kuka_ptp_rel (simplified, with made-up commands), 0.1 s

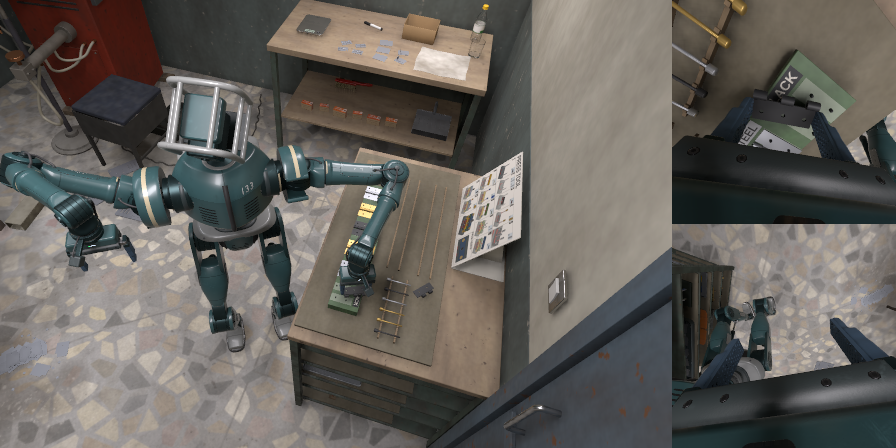R joints 19 118 15 126 -47 100 -141, 257 -328 350, 0 0 -100, 0 -100 0, 110. L joints 91 79 -104 120 -97 79 34, 361 346 73, 0 1 -100, -15 -99 -1, 74. Torso joints 419. Base. Camera 980 38 1317, -57 21 -79, 27 96 5

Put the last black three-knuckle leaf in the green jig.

R: PTP_REL {A1 -0.01, A2 -0.04, A3 -0.04, A4 0.04, A5 -0.05, A6 -0.03, A7 0.01}
L: PTP_REL {A1 -0.60, A2 -0.32, A3 -0.21, A4 1.88, A5 -1.19, A6 -0.14, A7 -3.31}
L: GRIP(60.1)
